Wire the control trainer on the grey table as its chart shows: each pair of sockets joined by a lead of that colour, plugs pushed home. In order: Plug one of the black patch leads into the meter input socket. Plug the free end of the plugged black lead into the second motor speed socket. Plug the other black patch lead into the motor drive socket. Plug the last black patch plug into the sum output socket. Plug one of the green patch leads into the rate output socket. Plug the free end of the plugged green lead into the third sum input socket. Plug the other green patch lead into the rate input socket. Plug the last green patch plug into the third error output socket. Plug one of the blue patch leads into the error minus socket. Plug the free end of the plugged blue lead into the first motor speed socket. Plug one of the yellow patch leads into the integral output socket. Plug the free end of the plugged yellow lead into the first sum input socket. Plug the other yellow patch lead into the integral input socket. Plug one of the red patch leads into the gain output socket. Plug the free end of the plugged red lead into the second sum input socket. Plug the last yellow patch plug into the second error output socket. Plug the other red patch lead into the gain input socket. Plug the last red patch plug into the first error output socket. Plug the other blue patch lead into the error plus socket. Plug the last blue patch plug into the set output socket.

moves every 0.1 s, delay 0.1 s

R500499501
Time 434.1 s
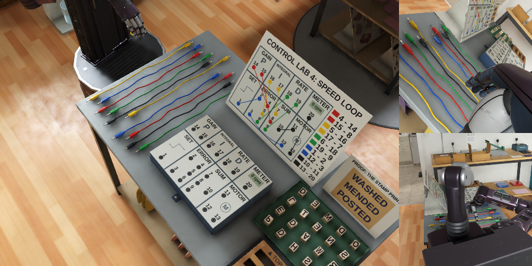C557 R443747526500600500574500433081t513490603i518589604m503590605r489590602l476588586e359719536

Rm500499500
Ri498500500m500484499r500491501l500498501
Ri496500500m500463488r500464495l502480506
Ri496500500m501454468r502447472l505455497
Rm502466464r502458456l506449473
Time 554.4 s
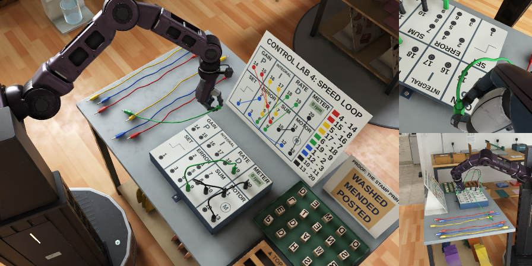C557 R515754442554584497428544447002t514529604i514549605m506538553r491536547l482535543e448677463

R506504451480491503500
R505506453481494504500
R505508458483496504500e512527500
R504510465486497504500
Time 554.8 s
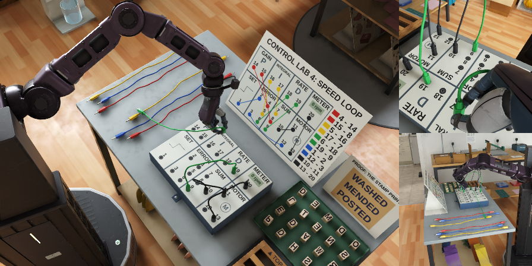C557 R517756421551584480434523428002t514530604i513549605m506538553r491536547l482535543e452684463

R502512471488499505500t500510497i501490497
R501512479491501504500t500506498i501494498
R501511484493502503500t500505499i501495499m500500501
R500509491496502502500m500500502r500500501l500500501
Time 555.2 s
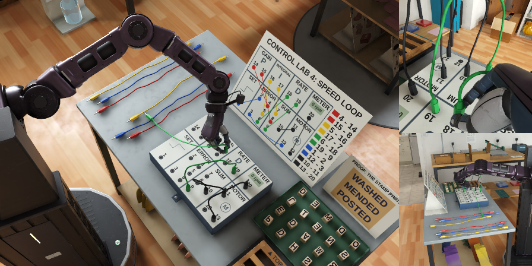C557 R518760408545583467435505425002t514529604i513550605m506538553r491536547l482535543e457694461

R499508496498501501500
R499505499499501501500t500506498i501494498l501499501
R499503499
hold
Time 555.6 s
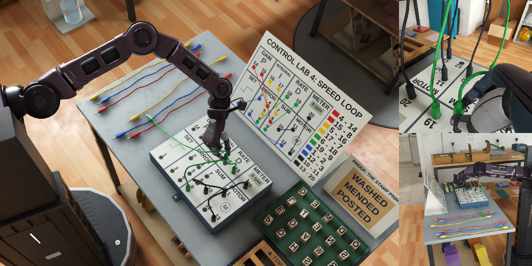C557 R519764405542583463433501426002t513529604i513550605m506538555r491536548l482535544e459698459

hold
hold
R498500501
R498502501499500501500
R498503501498500501500
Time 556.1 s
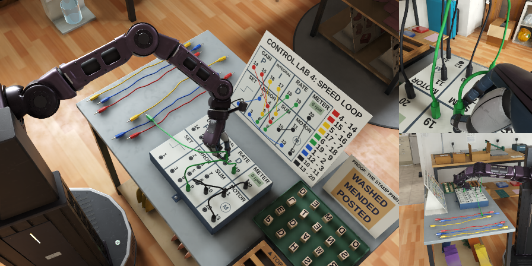C557 R519765405542583462433500426002t514529604i514550605m506538555r491536548l482534544e459698459

R498505501498500501500
R498505501
R499505500
R499505500
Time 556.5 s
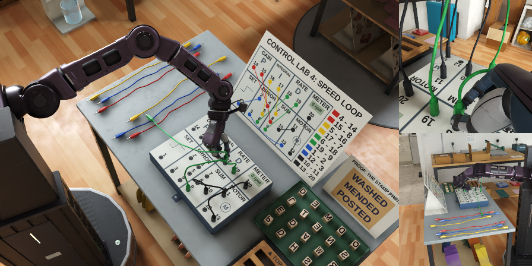C557 R518767405540583460433497426002t513529604i514550605m506538555r491536548l482534544e460700459

R499505500
hold
Rt500507498i501493498r500499501
R499501500t500508498i501492498
Rt500509497i501490497m500500499r500500499l500501499
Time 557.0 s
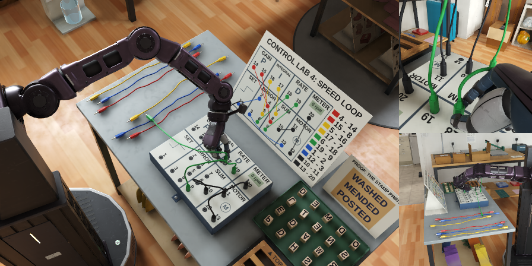C557 R518768405541582461433498426002t514529604i514550605m506538555r491535549l482534544e460701458

Rt500511497i502489497
Rt500515494i502484494r500501499
R499501500501500502500t502527487i505473486
R499502501502500503500t504537477i508464475
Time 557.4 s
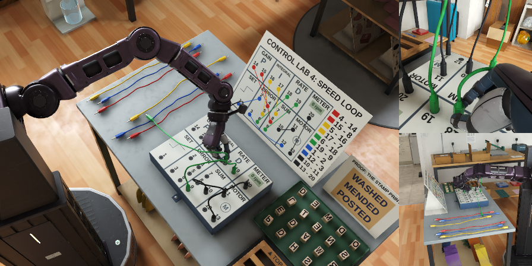C557 R519768405541582460433498426001t514530604i513550605m506538554r491536548l482535543e460701458

R500503501504500504500
R500504501505500505500i508464475m500500499r500500499
R501506501t504536477
R501509502502500502500
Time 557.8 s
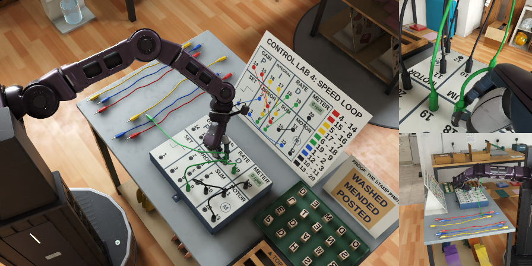C557 R518769406536586464433497426000t514532603i514550605m506538553r491536548l482535543e461701457

R501510503
R501512503
R501513503
R501514503i508460474
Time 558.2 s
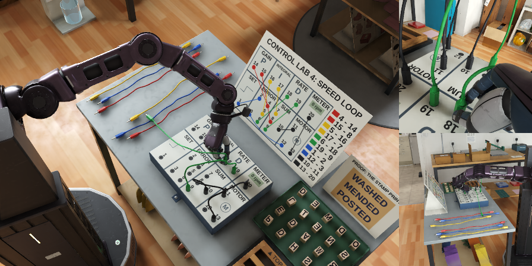C557 R519771406535587465433497426000t515534603i514552605m506538553r491536547l482535543e462703455

hold
hold
R500509501
hold
hold
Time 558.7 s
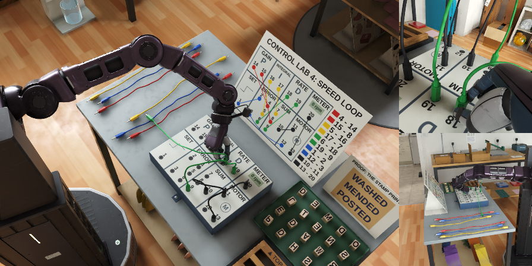C557 R520772407535587464433496426000t516537601i513555606m506538553r491536547l482535543e463704455

R498506499t501516492i504475491
R497503498t500499500i500499500
R496501498t500498500i501502500
R496499497t500497500i501505500
